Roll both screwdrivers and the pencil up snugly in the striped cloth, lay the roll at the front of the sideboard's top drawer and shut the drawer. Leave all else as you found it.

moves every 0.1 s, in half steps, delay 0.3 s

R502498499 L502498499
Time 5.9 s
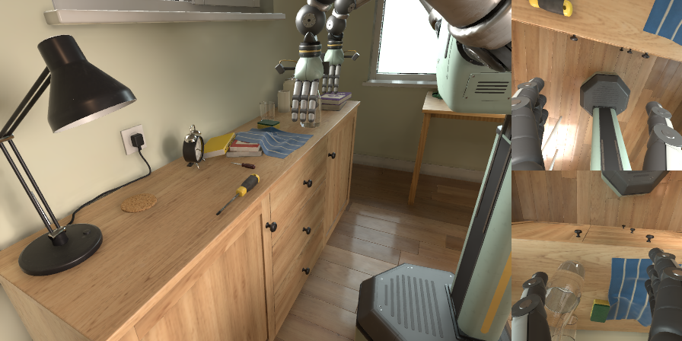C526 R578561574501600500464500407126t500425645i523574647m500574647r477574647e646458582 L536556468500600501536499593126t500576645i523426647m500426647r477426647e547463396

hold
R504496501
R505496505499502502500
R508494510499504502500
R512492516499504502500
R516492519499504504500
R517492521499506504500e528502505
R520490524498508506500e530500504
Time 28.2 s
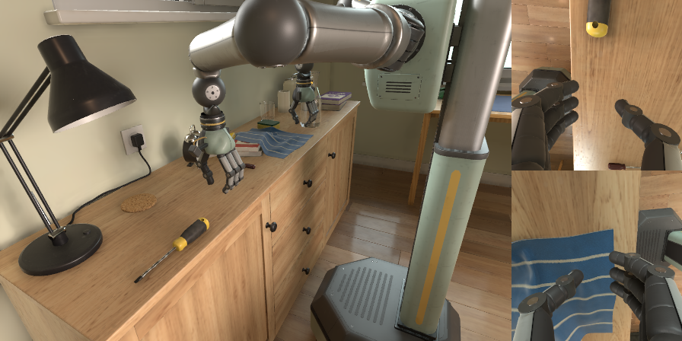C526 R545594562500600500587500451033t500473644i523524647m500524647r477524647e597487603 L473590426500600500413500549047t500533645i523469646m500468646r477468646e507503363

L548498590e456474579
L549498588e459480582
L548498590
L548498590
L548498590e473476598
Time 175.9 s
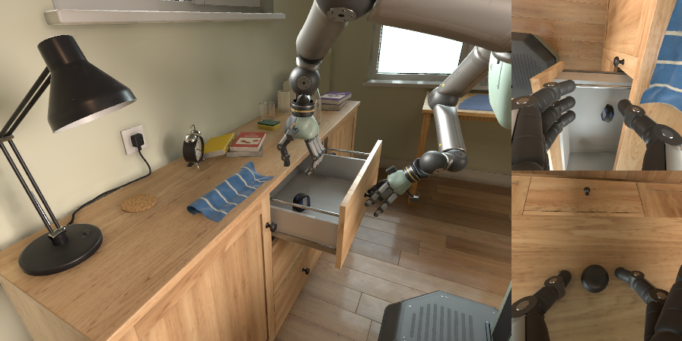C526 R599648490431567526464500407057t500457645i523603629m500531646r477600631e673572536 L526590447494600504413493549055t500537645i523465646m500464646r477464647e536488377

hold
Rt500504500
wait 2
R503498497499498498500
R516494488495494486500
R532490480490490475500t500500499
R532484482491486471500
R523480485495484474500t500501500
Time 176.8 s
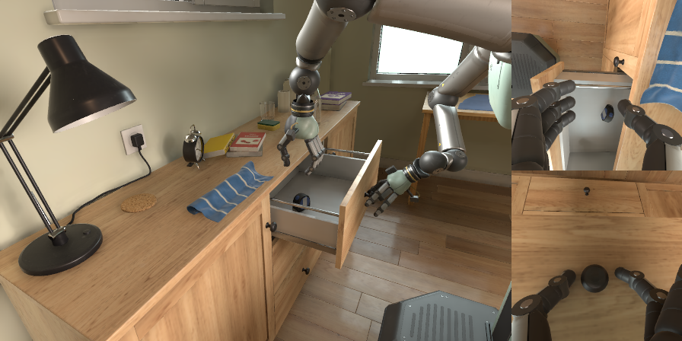C526 R599648490431568526465500406050t500463645i523603629m500531646r477600631e673571536 L526590447494600504413493549055t500537645i523465646m500464646r477464647e536488377

R513482489496482478500
R510482492497484481500t500502500
R510482494496484482500t500502500
R508484494496484484500t500503500
R509486496498484483500
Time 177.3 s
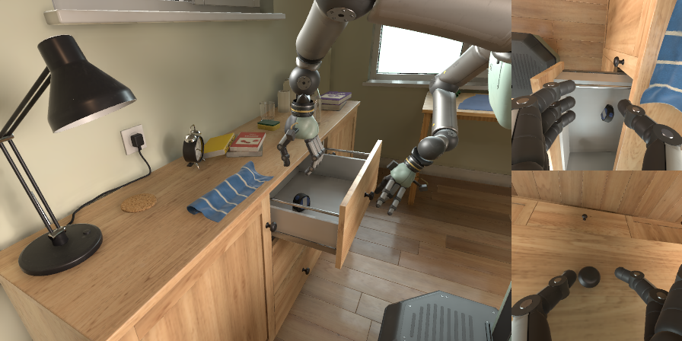C526 R605644486446583514477501403049t500464645i523603629m500531646r477600631e678559546 L526590447494600504413493549055t500537645i523465646m500464646r477464647e536488377

R507484496498484483500e478496504
R507484498496484482500e460494502
R504480499498480479500
R503472497497476472500
R503452497500476471500e396472503
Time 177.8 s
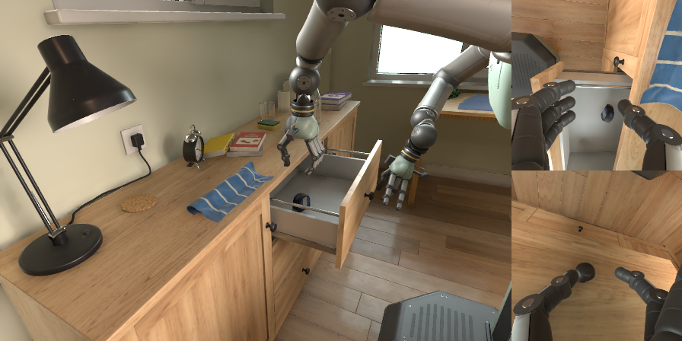C526 R606640485457590505492502400047t500467645i523603629m500531646r477600631e680555549 L526590447494600504413493549055t500537645i523465646m500464646r477464647e536489377

R499428498502480471500e378438508
R494408500504482470500e370406506
R491398502506482471500e378384500
R482398504507480473500e394370494
R471404507507478475500e413370485
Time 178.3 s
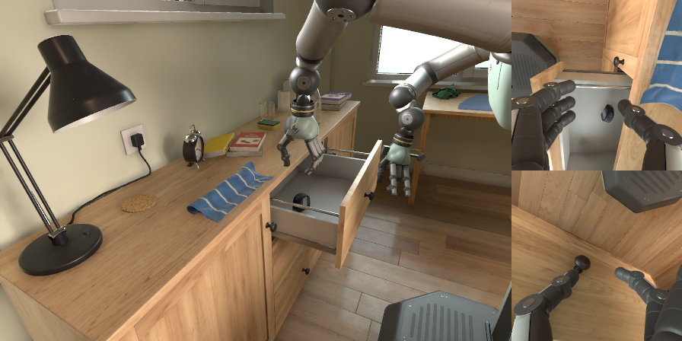C526 R607628485477597497513500401046t500467645i523603629m500531646r477600631e659548550 L526590447494600504413493549055t500537645i523465646m500464646r477464647e536489377

R454420508507472483500e435384480
R441440511505466495500e456398480 Le501500504
R432452513504462501500e467402477
R427458515504462501500e469402469
R423458516505464504500e473402464
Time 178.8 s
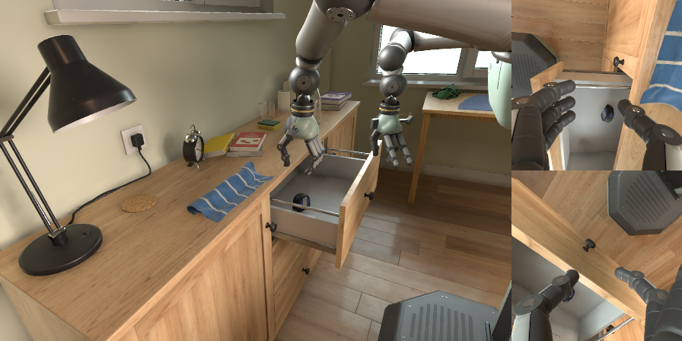C526 R601604487499600501532501405046t500467645i523603629m500531646r477600631e634515548 L526590447494600504413493549055t500537645i523465646m500464646r477464647e536488377

R427460515505466504500e476412460
R458474509503480503500e486448474
R487490503
hold
R502500501500500500500
